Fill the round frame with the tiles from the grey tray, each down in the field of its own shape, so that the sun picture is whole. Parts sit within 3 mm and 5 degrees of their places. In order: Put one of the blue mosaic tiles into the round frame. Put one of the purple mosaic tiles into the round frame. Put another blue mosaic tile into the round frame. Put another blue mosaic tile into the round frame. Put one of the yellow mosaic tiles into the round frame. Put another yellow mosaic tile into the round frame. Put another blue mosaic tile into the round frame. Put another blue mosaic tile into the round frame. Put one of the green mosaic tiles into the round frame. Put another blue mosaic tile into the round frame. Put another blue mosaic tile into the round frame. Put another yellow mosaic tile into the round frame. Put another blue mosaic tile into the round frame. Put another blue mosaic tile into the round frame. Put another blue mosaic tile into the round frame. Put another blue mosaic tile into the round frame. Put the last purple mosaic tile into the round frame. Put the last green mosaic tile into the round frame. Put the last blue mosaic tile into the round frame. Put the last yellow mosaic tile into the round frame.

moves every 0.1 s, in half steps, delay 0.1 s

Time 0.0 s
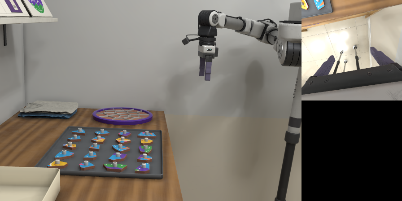C512 R558558646501600500495500600110e631510698

hold
B504500501
B515500502
B531500505
B545501507
B556501509
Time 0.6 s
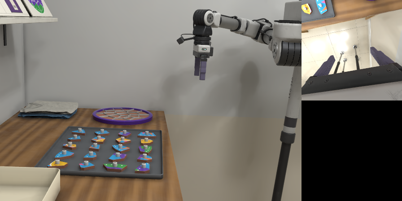C512 R550557645500600500494500600110e625510697

B561501510
B563501510
B559501510
B551501508
B540501507
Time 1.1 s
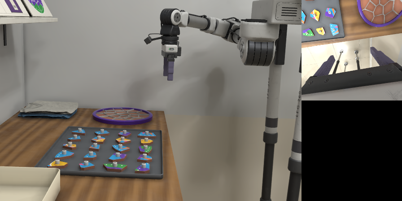C512 R518558637501600500491500600110e592510692

B525501504
B510500502
hold
hold
hold
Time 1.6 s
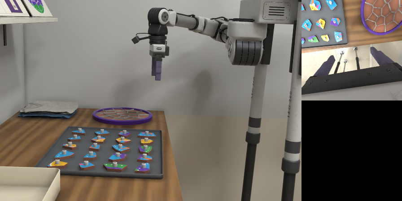C512 R510558635501600500490500599110e579510690

hold
hold
hold
R498510494500496500460
R495526486500488500460
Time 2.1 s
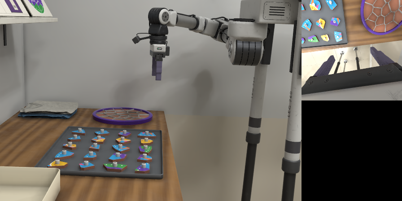C512 R510558635501600500490500599110e580510690

R492550474500478500460
R488572465500470500500
R484590455500462500460e449544497
R481602448500454500460e443550496
R481608445500452503460e440552491
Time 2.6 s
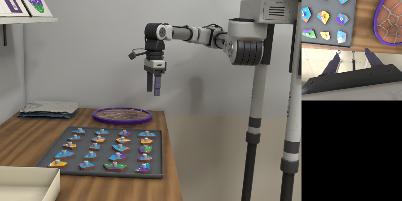C512 R507575627501600500465500594071e572518690

R482606447500454503460
R485590454501460502469
R488572462500468500500
R492548474500478500500
R494530485498486501500
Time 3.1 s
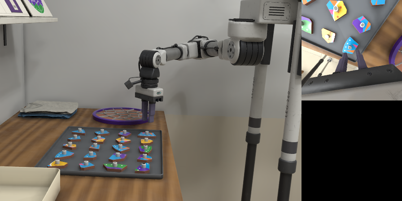C512 R503598615501600500435500576026e558531687

hold
R499504498
hold
hold
R500514500
R500528500
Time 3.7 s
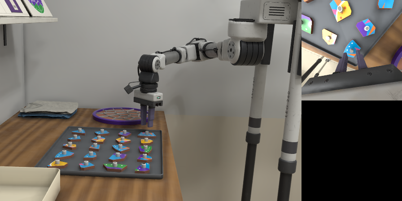C512 R502601613500600500432500573026e556533686

R500536500
R500532500
R502524499
R500516500e496500498
R500508500
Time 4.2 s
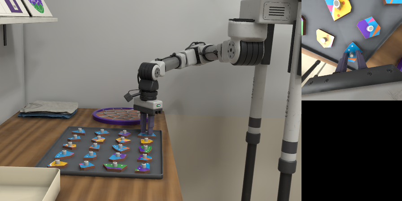C512 R502608613500600500432500573026e556537685

hold
hold
R500500500500500500474
hold
hold
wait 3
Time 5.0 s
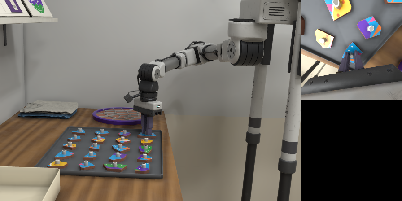C512 R502609613500600500432500573012e555536685

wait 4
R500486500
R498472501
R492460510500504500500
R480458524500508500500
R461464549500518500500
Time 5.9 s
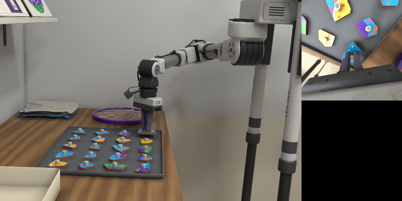C512 R502604614500600500432500574012e556534686

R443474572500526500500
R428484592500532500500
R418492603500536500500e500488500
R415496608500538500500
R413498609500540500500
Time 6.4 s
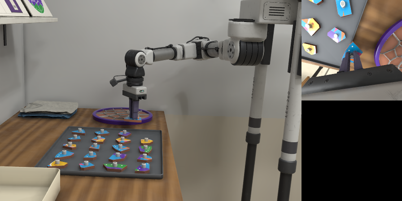C512 R487598633501600499451501587012e558531687

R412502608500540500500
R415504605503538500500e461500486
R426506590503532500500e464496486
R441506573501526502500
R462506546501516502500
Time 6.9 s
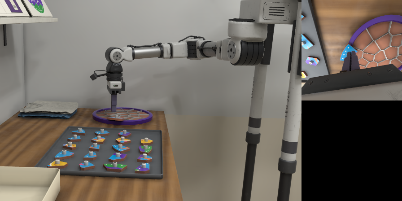C512 R466598659501600499482501598000e551531684

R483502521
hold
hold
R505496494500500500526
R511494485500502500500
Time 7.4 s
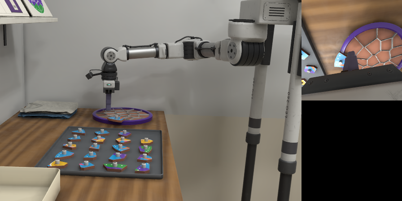C512 R461599665501600500489500599000e549532683

R522492472500504500500
R531494461500506500500
R536498458
R533502460499504498500
R524504471499504498500
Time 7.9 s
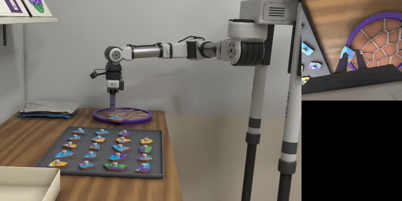C512 R467598658500600500492500600026e552532685

R513504484e507498503
R506502491e504492502
Re500498500
hold
hold
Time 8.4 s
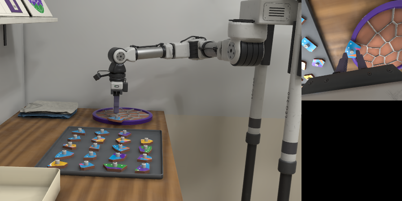C512 R470598654501600499494501600026e554531685

R500514500
R500526500498500501500
R498530501
R500524503
R500518500
